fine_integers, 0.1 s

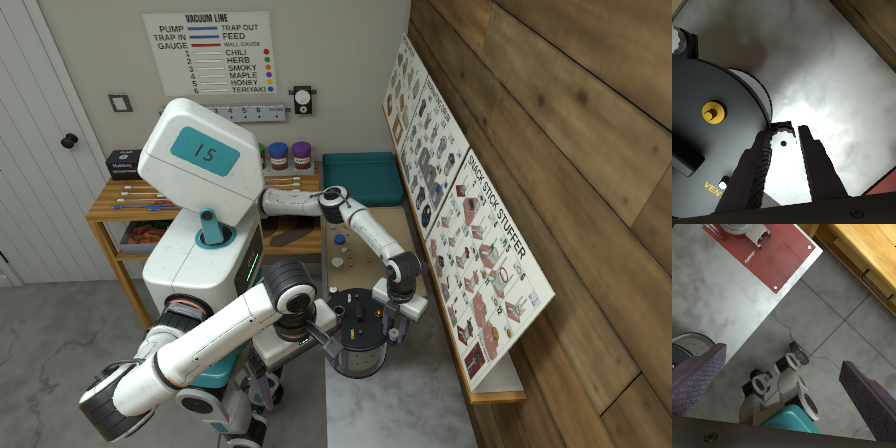R 359 -338 1295, 0 0 -100, -72 -70 0, 128. L 535 -49 1053, 0 0 -100, 89 -46 0, 33. Base. Camera 481 -702 1997, -11 75 -66, 99 15 -1
35885,-33778,129454,28922,-12235,9,12800,53489,-4915,105330,-26829,-16264,-35,3313,0,0,0

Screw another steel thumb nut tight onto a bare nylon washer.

35910,-33766,129455,28923,-12236,8,12800,53497,-4918,105345,-22185,-22179,-20,3313,8,-2,1
